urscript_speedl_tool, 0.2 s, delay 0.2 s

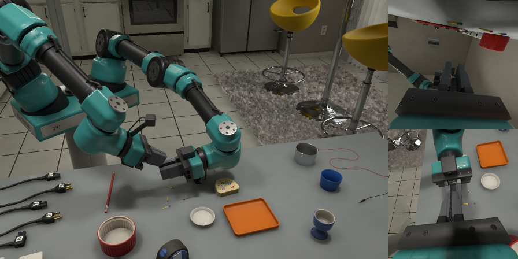R -91 528 695, 78 58 23, 30 -2 -95, 2. L -79 572 698, -94 15 -29, 29 -2 -96, 12. Camera 1451, 0 53 85, 100 -1 0

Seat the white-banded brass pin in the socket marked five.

speedl(in_tool([0.000, 0.000, 0.000, 0.00, 0.00, 0.00]), a=5) # right
rq_move(254) # right
speedl(in_tool([0.000, 0.001, 0.000, 0.04, 0.00, 0.00]), a=5) # left
rq_move(255) # left
